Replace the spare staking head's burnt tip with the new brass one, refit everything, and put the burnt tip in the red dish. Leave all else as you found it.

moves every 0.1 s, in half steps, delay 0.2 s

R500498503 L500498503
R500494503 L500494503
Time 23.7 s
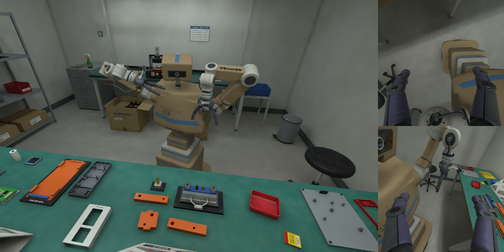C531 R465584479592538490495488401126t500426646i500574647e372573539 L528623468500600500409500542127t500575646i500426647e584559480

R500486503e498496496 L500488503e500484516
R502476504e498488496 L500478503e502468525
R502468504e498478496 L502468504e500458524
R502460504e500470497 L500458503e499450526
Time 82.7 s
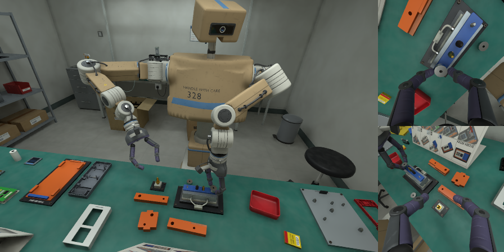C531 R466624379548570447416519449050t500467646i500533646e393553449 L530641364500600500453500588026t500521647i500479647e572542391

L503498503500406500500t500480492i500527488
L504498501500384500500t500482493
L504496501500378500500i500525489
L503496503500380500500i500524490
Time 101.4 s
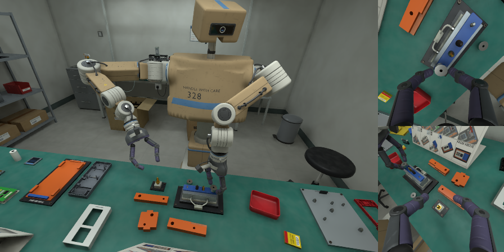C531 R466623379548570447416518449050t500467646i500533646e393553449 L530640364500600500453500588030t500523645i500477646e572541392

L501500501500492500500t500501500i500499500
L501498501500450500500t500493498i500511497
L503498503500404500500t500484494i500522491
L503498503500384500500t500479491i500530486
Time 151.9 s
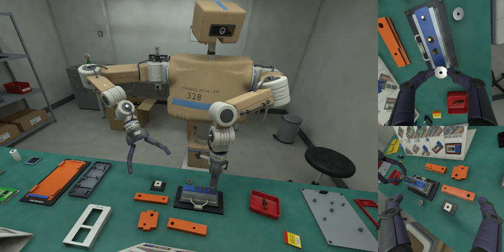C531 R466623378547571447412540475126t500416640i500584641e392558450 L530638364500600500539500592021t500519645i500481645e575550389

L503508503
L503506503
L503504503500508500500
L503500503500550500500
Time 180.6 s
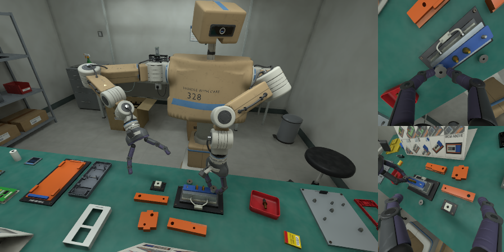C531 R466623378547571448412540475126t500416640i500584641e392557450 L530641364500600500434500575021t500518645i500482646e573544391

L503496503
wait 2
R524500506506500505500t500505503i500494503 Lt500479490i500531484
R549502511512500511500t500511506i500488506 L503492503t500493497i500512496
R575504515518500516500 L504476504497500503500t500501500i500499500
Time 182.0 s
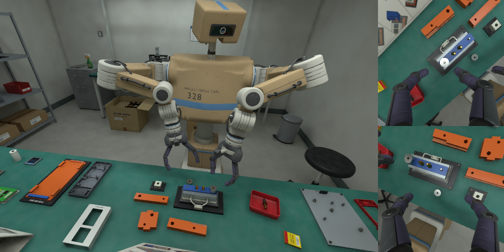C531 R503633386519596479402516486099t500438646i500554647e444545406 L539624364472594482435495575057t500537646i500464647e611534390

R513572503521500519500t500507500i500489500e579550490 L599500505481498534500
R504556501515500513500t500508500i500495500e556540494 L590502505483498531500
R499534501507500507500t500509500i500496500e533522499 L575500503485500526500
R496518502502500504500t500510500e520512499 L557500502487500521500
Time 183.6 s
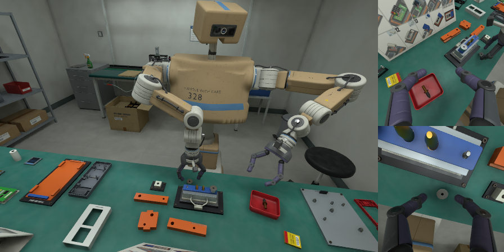C531 R508653387500600500401500488057t500463646i500537647e465556404 L571623364440570462437488577061t500538646i500462647e659552416

hold
L497496503
R495498503 L493496502
hold
R495498503
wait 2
Rt500501500i500499500
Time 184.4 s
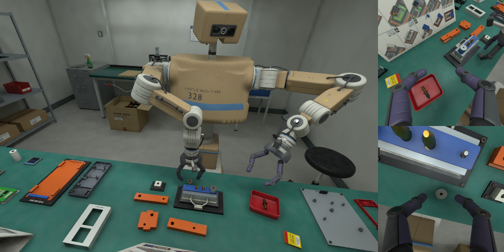C531 R507653387500600500401500488057t500463646i500537647e464556404 L570623364440570462437488577061t500538646i500462647e658552415

R497508503t500512500i500488500
R497520503
R497524503t500512500i500488500
R497520503t500511500i500488500
R497512503500500497500t500505499i500491498
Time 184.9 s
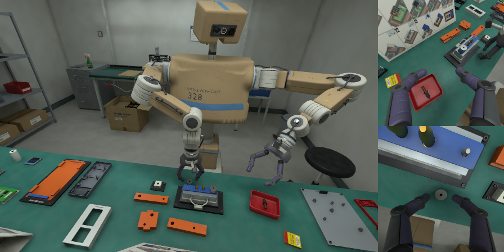C531 R507656388500600500401500488037t500473646i500527647e464558404 L570623364440570462437488577061t500538646i500462647e658552415

R497506503t500500501i500496500
R497504503500500500500t500505498i500491497
Rt500515495i500481493
Rt500522490i500471486
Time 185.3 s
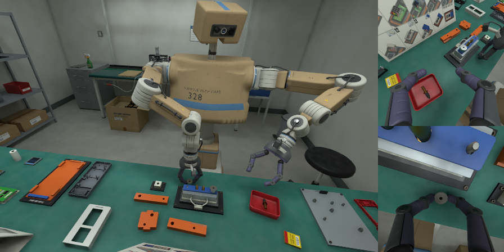C531 R507659388501600500401501488024t500479646i500520647e464560404 L570623364440570462437488577061t500538646i500462647e658552415

Rt500522491i500470486
hold
Rt500520491
hold
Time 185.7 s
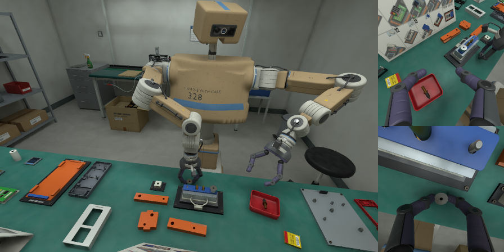C531 R507659388500600500401500488020t500482645i500519646e464560404 L570623364440570462437488577061t500538646i500462647e658552415

Ri500470485
R499494501
R497488503
R497480503
R499474501
R500468503
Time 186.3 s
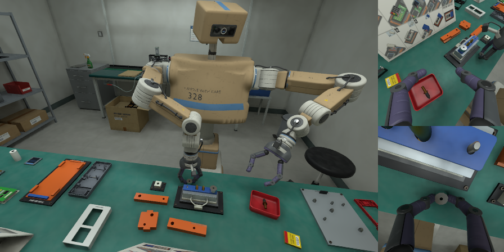C531 R507658388500600500401500488020t500482645i500519646e464559404 L570623364440570462437488577061t500538646i500462647e658552415

R499470501
R497478503
R497486503
R499492501
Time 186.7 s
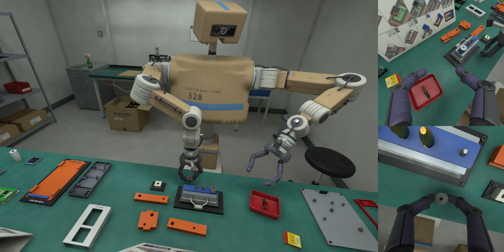C531 R507652388500600500401500488020t500482645i500519646e463555404 L570623364440570462437488577061t500538646i500462647e658552415

hold
hold
hold
hold
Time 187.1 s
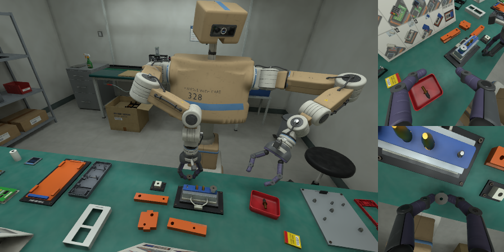C531 R507652388500600500401500488020t500482645i500519646e463555404 L570623364440570462437488577061t500538646i500462647e658552415

R497478497500488500500
R497456492500474500500
R496438483500460500500
R494432473500450500500
R492442455500446500500
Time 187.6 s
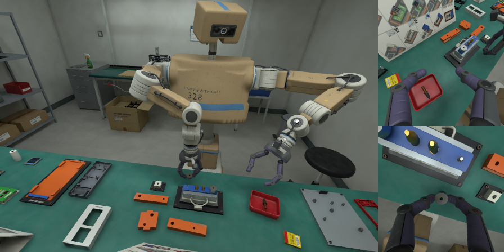C531 R507646386500600500403500475020t500482645i500519646e463548404 L570623364440570462437488577061t500538646i500462647e658552415

R489458443500446500500
R491478438500450500500
R492494445499458499500
R495508463499474499500
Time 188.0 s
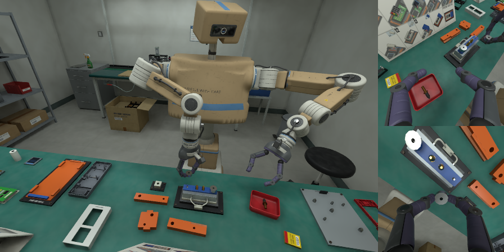C531 R505635375500600500420500440020t500482645i500519646e467542406 L570623364440570462437488577061t500538646i500462647e658552415

R495516485 L497496503
R497512497
R499506501
R497500503497500500500
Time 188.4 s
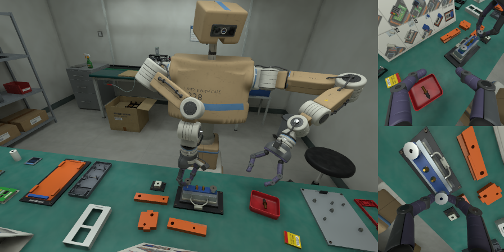C531 R505638368500600501431501428020t500482645i500519646e470544406 L570623364440570462437488577061t500538646i500462647e658552415

hold
hold
R499498504500500500500
hold
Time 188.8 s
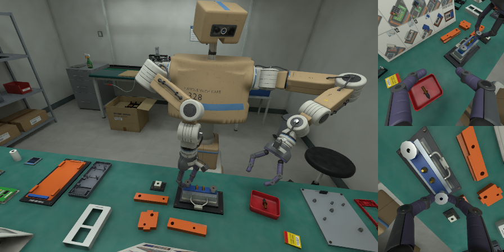C531 R505638368500600500431500428020t500482645i500519646e470544405 L570623364440570462437488577061t500538646i500462647e658552415

hold
R497496503
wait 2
R496500502
R496504502
R497508500
R499508501
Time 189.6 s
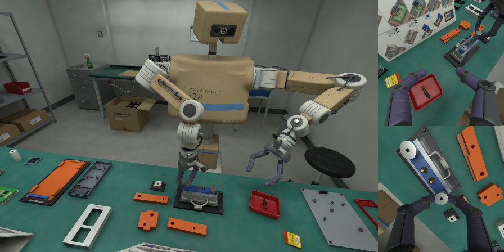C531 R504639368500600500431500428020t500482645i500519646e470545405 L570623364440570462437488577061t500538646i500462647e658552415

R499506504
R499504504500508500500
R497500503500550500500
R499498501500594500500
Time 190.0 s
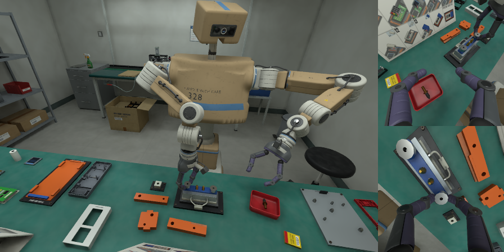C531 R504641368500600500429500429020t500482645i500519646e470546405 L570623364440570462437488577061t500538646i500462647e658552415

R499498501500614500500
R499498501500620500500
R497498500500622500500
R497498500500620500500e506514500
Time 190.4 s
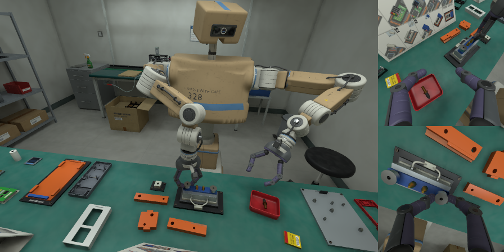C531 R505641368500600500400500500020t500482645i500519646e470551404 L570623364440570462437488577061t500538646i500462647e658552415

R497498500500622500500e506504500
R496498502499624499500e503500500
R494498500497620500500e500500500
R494498500500622500500e504500501
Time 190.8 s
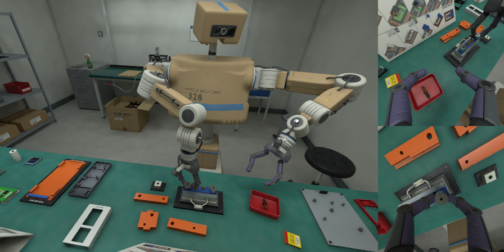C531 R505641368500600500437500577020t500482645i500519646e469552404 L570623364440570462437488577061t500538646i500462647e658552415

R494496500500622500500e504502501
R493496502500622500500e501504501
R493498502500620500500e503502503
R493498502500622500500e503500500
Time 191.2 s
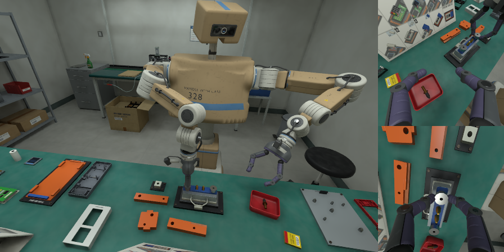C531 R505641367501600500521500598020t500482645i500519646e469553404 L570623364440570462437488577061t500538646i500462647e658552415

R493496505501624501500e506502502
R493496505501622501500e505500497
R493498505499620501500e503500500
R495496506499622501500e504496501
